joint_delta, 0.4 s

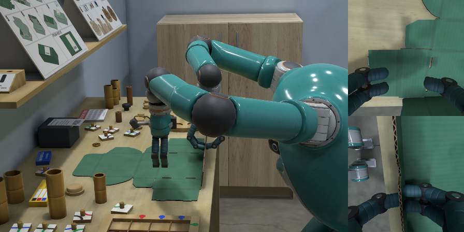R joints 133 52 -80 128 99 -84 104, 374 -37 40, 9 0 -100, 100 1 9, 0, tips 0 -12 128, 12 3 130, -12 3 129. L joints 128 78 -79 114 -72 86 -24, 475 174 79, 0 -9 -100, 1 -100 9, 47, tips 0 33 129, 12 -31 131, -12 -31 131. Torso joints 310. Base. Camera 285 1565 635, 11 -95 -29, -99 -10 -3

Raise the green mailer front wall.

R499500499498501500498505t500496500i500504500m500504500 L500499500499500500500500t500500500i500500500m500500500 B500500500
